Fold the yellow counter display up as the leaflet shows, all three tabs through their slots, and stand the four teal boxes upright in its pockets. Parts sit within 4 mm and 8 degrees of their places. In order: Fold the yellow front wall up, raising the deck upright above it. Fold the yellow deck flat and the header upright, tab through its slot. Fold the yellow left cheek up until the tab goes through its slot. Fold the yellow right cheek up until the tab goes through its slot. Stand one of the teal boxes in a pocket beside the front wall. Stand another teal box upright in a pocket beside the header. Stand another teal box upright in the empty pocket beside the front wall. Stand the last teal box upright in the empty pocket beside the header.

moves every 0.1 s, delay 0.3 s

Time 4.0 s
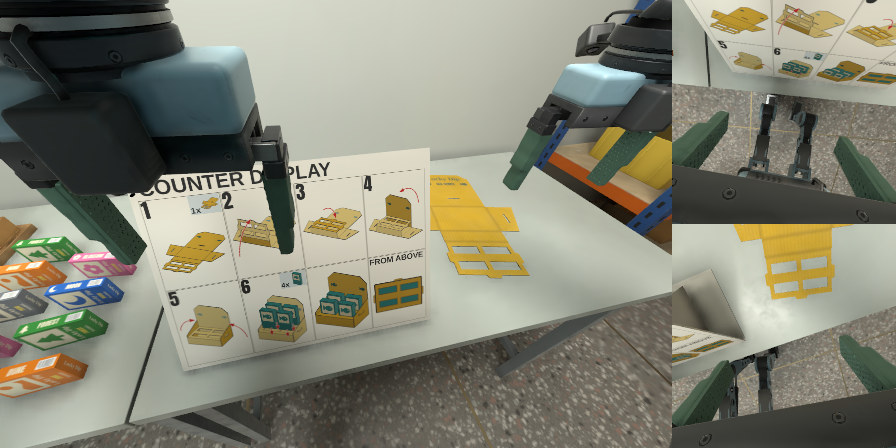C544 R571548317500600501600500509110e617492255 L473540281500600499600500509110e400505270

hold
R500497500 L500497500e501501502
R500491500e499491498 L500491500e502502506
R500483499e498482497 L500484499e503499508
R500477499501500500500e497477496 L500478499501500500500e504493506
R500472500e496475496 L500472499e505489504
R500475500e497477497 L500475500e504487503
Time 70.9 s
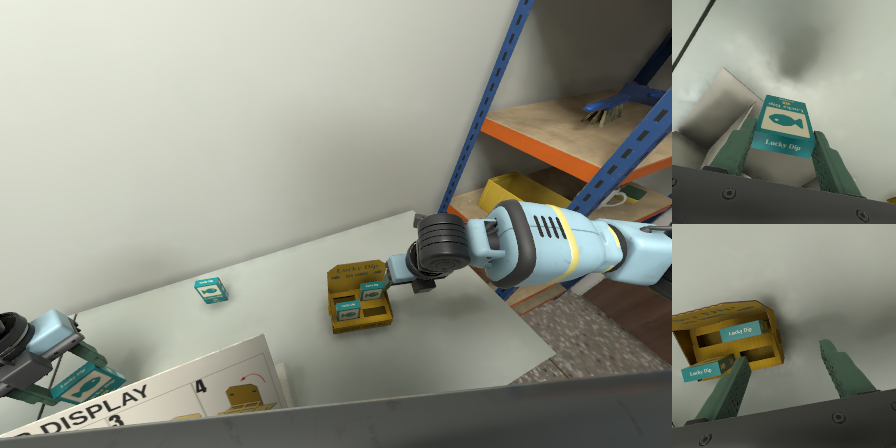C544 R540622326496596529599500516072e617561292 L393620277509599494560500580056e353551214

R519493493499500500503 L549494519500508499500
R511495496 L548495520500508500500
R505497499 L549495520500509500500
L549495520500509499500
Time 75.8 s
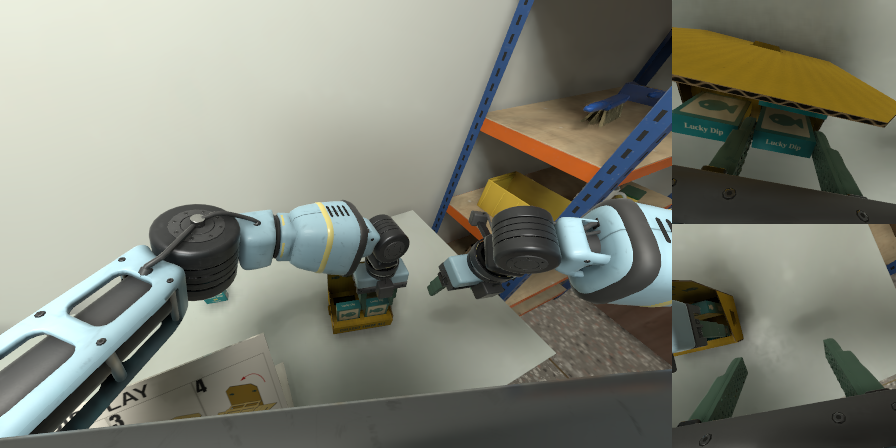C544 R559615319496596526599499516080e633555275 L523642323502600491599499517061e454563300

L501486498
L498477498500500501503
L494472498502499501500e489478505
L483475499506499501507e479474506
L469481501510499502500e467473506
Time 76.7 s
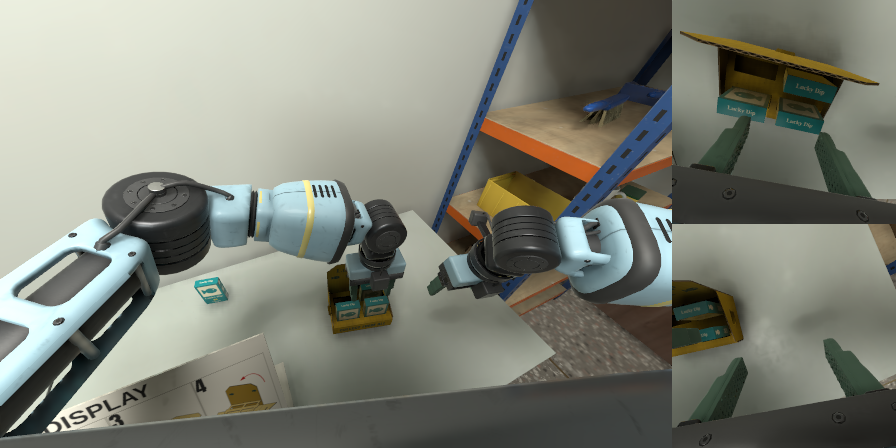C544 R559615319496596526599500516080e632555275 L516629323500600500598500518068e445551302

L448499507505500502500e458487493
L447502507e456492491
L447505508e456498489
L448506508e457500486
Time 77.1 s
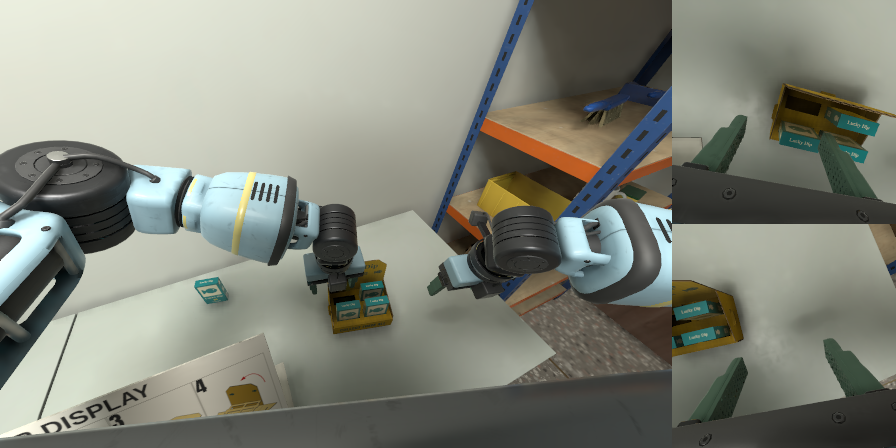C544 R559615319496596526599500516080e633555275 L494625325497598518598499520075e426542302

L448506508499500500500e459501483
L449508508e462502482
L448508509e463502481
L447508509e465502480
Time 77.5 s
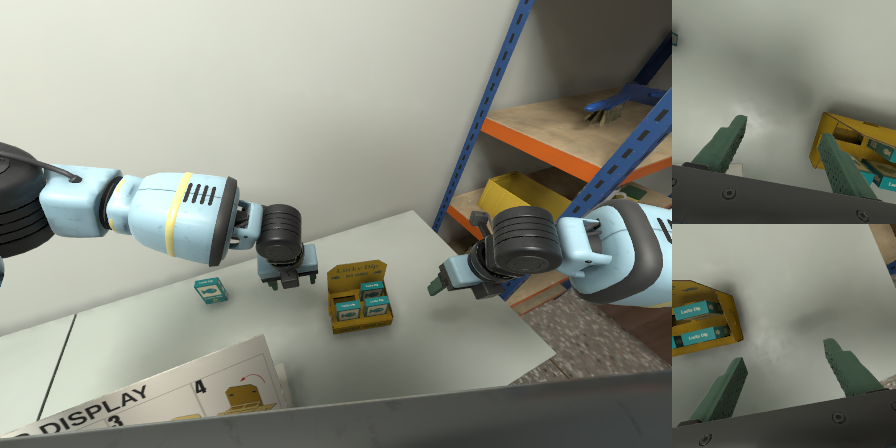C544 R559614318496596526599500516080e633555274 L471627328496598519598500520075e406540296

L447507509501499501500e467502478
L448506509503499501500e470502477
L448508509505500501503e471503476
L450508509506500501500e473504476
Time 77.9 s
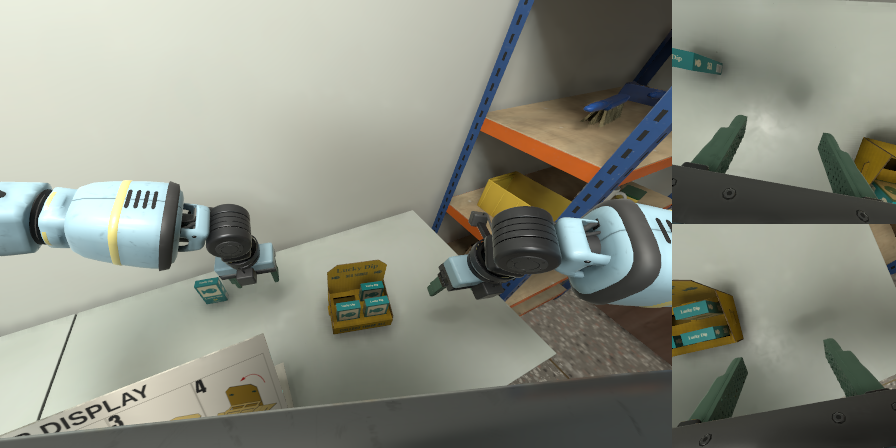C544 R559615318496596526599500516080e633555274 L448630331497598518598500520075e390541288

L456506508506499502504e477507478
L467504506505499502500e482511481
L478503504504499501500e487511486
L487501503
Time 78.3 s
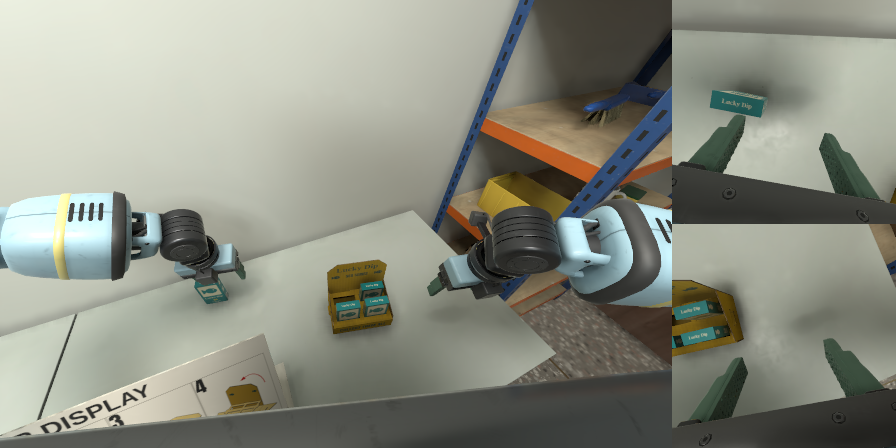C544 R559615318496596526599500516080e633555274 L426633335495597524598500520078e378543278

L494501502
hold
hold
hold
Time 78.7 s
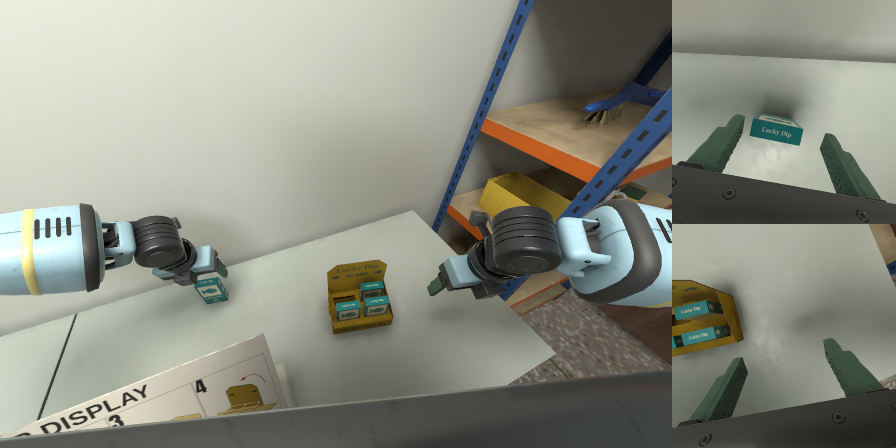C544 R559615318496596526599500516080e633555274 L415635337493595530598500522080e372546272

hold
L499509497501500500491
L498518495501500500486
L498521496
L499516499
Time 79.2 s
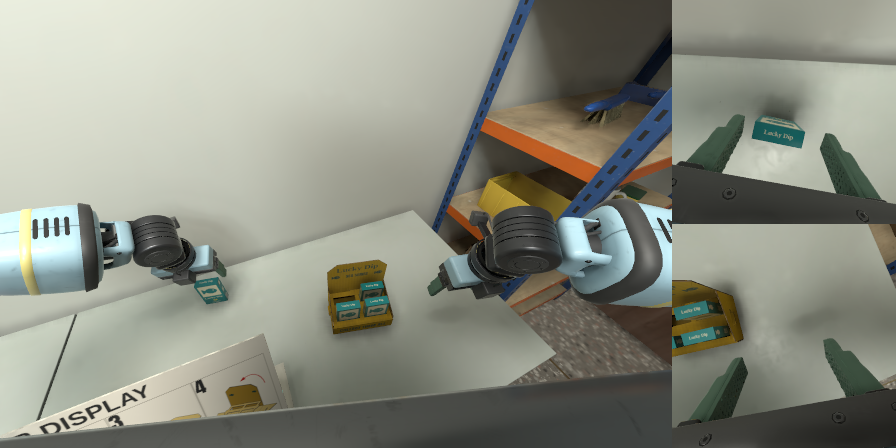C544 R559614318496596526599499516080e633555274 L415635337493595530598500522080e372546272

L501510499
hold
L500500500
hold
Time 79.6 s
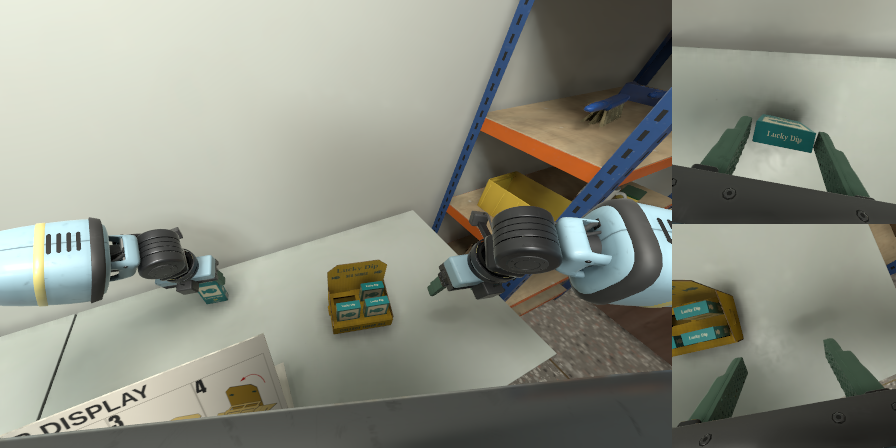C544 R559614318496596526599499516080e633555274 L414642336493595530598500522066e372550272

L500500500500500500488
L500500500
hold
hold
